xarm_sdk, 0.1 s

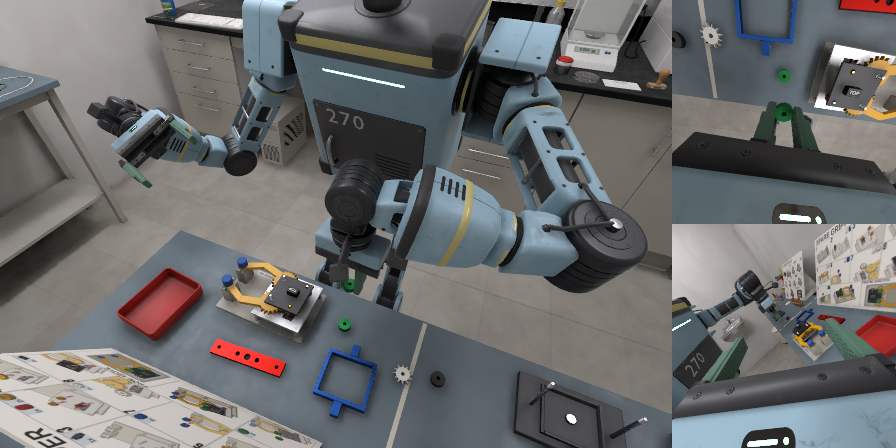R 401 -288 231, 25 97 -7, 88 -26 -40, 110. L 410 121 108, 0 0 -100, 1 -100 0, 23. Base. Camera 750 276 618, -63 -34 -70, -48 88 1
right.set_servo_cartesian([400.8, -288.2, 230.8, -99.8, -66.0, -5.6])
right.set_gripper_position(850)
left.set_servo_cartesian([410.0, 121.4, 108.4, 179.9, 0.0, 0.6])
left.set_gripper_position(176)
base.move(0.0, 0.0, 0.0)

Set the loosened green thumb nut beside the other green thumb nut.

left.set_servo_cartesian([406.7, 146.9, 102.4, 180.3, -0.2, -8.4])
left.set_gripper_position(0)
base.move(-0.2, 0.2, 0.0)
